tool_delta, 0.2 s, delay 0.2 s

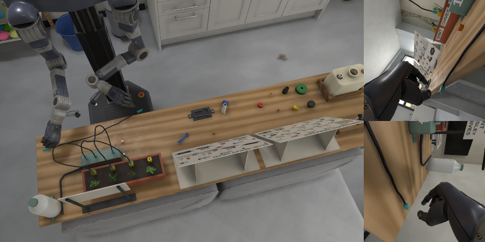R -674 1331 481, -73 63 -26, 33 0 -94, 7, tips 15 32 124, 16 63 126, 7 44 74, -10 40 66, -21 39 60. L -263 1344 712, 77 64 -1, -43 53 73, 7, tips 15 -31 124, 15 -62 126, 7 -44 74, -10 -40 66, -22 -39 60. Base. Camera 2206, 1 91 42, 100 -1 0

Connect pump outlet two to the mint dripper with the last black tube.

R524500520501499499500t500500500i499499499m500500500r500500500l500500500 L521501523501502501501t500500500i500499499m500500500r500500500l500500500 B500500500
